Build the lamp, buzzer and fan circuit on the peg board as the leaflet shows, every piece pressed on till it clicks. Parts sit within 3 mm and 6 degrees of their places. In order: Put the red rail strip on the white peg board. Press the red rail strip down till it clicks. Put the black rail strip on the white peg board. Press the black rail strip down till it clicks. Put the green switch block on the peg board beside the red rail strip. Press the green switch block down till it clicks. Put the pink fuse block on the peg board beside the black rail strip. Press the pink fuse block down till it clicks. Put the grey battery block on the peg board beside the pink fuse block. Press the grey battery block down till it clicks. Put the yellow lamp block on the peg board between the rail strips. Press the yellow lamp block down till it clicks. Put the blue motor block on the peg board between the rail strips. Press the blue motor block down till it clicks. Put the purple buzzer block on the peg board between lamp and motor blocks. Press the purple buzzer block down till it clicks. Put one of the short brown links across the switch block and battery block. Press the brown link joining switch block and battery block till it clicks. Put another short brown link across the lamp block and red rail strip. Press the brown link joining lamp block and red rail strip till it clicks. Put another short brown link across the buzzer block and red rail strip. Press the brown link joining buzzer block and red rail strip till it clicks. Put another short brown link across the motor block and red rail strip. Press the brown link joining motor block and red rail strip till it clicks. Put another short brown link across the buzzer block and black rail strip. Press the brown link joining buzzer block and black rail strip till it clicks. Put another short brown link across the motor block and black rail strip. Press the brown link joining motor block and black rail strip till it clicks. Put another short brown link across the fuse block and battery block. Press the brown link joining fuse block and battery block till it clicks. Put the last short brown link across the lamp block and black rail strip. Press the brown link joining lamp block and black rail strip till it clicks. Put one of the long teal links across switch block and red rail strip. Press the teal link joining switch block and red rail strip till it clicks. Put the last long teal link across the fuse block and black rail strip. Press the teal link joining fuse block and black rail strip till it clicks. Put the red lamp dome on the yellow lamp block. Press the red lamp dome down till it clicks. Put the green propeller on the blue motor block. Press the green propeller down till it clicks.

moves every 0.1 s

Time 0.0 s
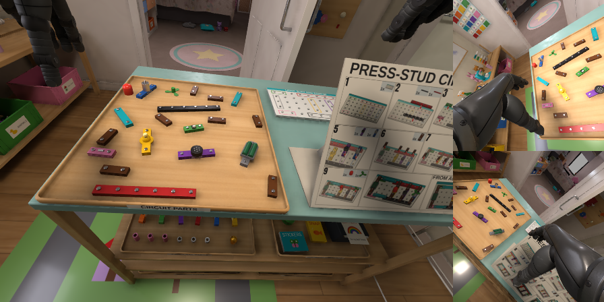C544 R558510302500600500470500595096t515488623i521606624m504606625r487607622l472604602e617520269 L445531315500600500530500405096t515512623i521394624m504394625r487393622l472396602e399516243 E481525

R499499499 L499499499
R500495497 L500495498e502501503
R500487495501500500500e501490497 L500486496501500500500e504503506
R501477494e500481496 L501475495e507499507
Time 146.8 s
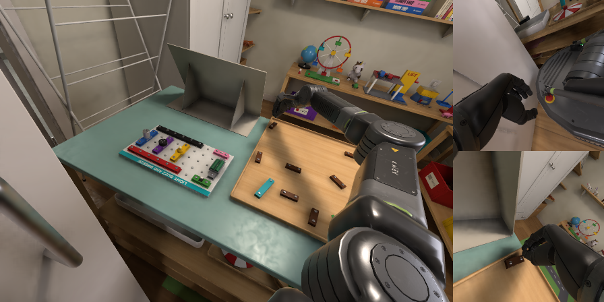C541 R570606432495598520481479596000t518545624i524556626m506549625r490540566l479539560e592556323 L464702167508599515521513403031t515477624i521430626m504430625r488429622l472427609e486590110 E455534

Rt498502499i499497498m500499499r500500498l500500498
Ri499498498r500500497
Ri499498499m499500500r500500497l500500497
Rr500500497
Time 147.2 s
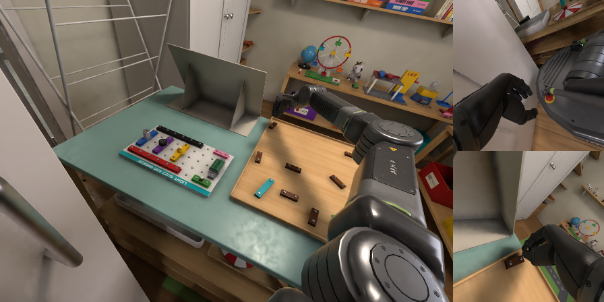C541 R570606432496598520480479596000t517545624i524555626m506549625r490540563l478539557e592556324 L464702167508599515521513403031t515477624i521430626m504430625r488429622l472427609e486590110 E455534

R498501500r500501498l501501498
R498507501r500501498
R499514501
R499516501l500500499
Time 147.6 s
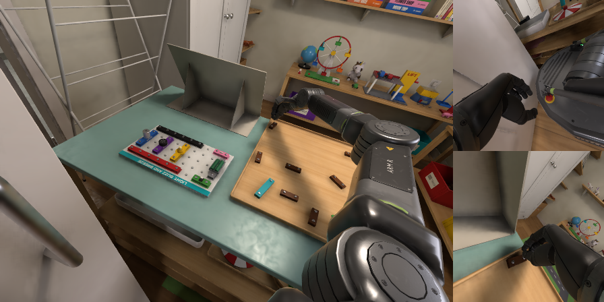C541 R570610433496598520481480596000t517545624i524555626m505549625r490541561l479540555e591556324 L464702167508599515521513403031t515477624i521430626m504430625r488429622l472427609e486590110 E455534

R498515501
R498511501
R499508500
R498503496
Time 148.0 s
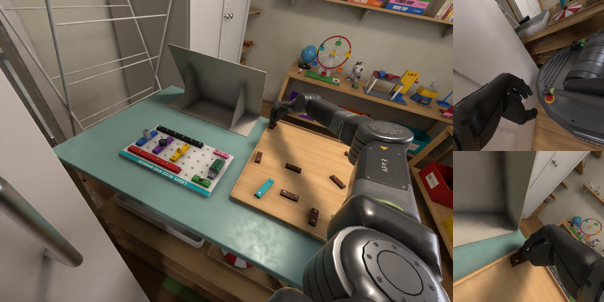C541 R570614433496598521480479596000t517545624i524555626m505549625r490541561l479540555e590557325 L464702167508599515521513403031t515477624i521430626m504430625r488429622l472427609e486590110 E455534

R497502492m501500500
R497502488
R497502486
R496502484
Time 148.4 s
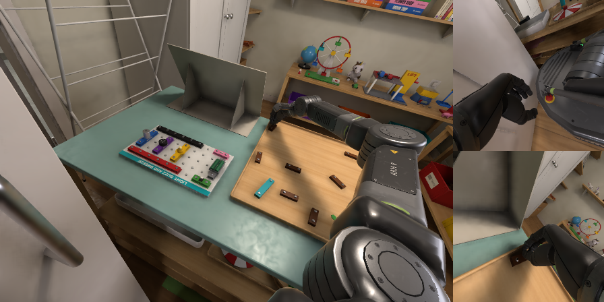C541 R569614429496598521480479596000t517545624i524555626m506549625r490541561l479540555e594557322 L464702167508599515521513403031t515477624i521430626m504430625r488429622l472427609e486590110 E455534

R495502483
R495501483m499500500
R496501482
R496501482
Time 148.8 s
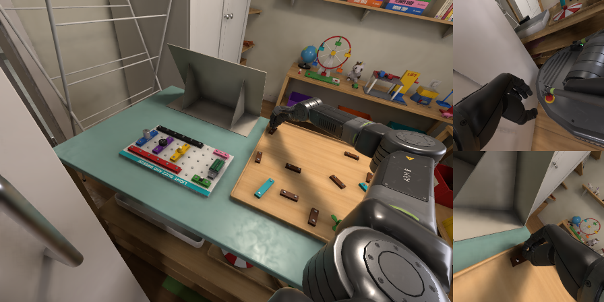C541 R567615422496598520480479596000t517545624i524555626m505549625r490541561l479540555e599556317 L464702167508599515521513403031t515477624i521430626m504430625r488429622l472427609e486590110 E455534

R495501483
R495499483
R495499483e512503488
R496499484e511503488
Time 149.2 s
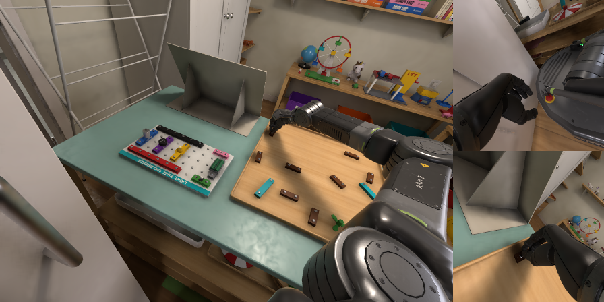C541 R566615415496598520480479596000t517545624i524555626m505549625r490541561l479540555e604556312 L464702167508599515521513403031t515477624i521430626m504430625r488429622l472427609e486590110 E455534

R496499486500500500500e510503490
R496499488
R496500491
R498500495
